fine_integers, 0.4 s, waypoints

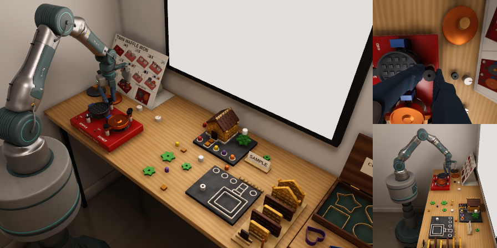R 545 224 104, -1 1 -100, 97 -22 -1, 24. Base. Camera -185 -1105 1139, 53 56 -63, 73 -68 0
54477,22431,10430,-24485,-19493,-25,2375,0,0,0

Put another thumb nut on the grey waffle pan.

54494,21430,10355,-29043,-11857,179,3871,9,20,-4
